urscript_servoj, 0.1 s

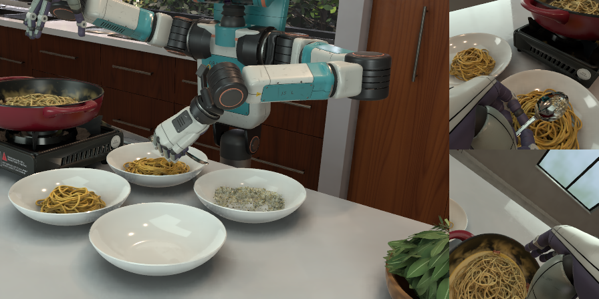R joints 114 37 -72 97 73 -103 65, 559 -130 306, 0 0 -100, 99 -17 0, 93, tips 15 -10 122, 21 103 119, 4 105 123, -13 105 119, -28 101 98. L joints 100 60 -96 100 119 -58 17, 501 159 80, -46 -40 -79, -84 49 24, 0, tips 18 -32 105, 20 -49 107, 6 -31 89, -8 -32 100, -18 -32 71. Torso joints 353. Camera 1413 921 490, -78 -53 -32, -58 81 5
servoj([1.9815, 0.6378, -1.2581, 1.7007, 1.2781, -1.8039, 1.1296]) # right
rq_move(0) # right
set_thumb([0.015, -0.010, 0.122]) # right
set_index([0.021, 0.103, 0.119]) # right
set_middle([0.004, 0.105, 0.123]) # right
set_ring([-0.013, 0.105, 0.119]) # right
set_little([-0.028, 0.101, 0.098]) # right
servoj([1.7415, 1.0489, -1.6824, 1.7476, 2.0747, -1.0103, 0.2983]) # left
rq_move(255) # left
set_thumb([0.018, -0.032, 0.105]) # left
set_index([0.020, -0.049, 0.107]) # left
set_middle([0.006, -0.031, 0.089]) # left
set_ring([-0.008, -0.032, 0.100]) # left
set_little([-0.018, -0.032, 0.071]) # left
set_torso([0.353])

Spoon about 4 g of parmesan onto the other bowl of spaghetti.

servoj([1.7412, 1.0506, -1.6819, 1.7485, 2.0748, -1.0091, 0.2994]) # left
set_thumb([0.017, -0.033, 0.104]) # left
set_index([0.021, -0.046, 0.106]) # left
set_middle([0.005, -0.034, 0.096]) # left
set_ring([-0.007, -0.028, 0.095]) # left
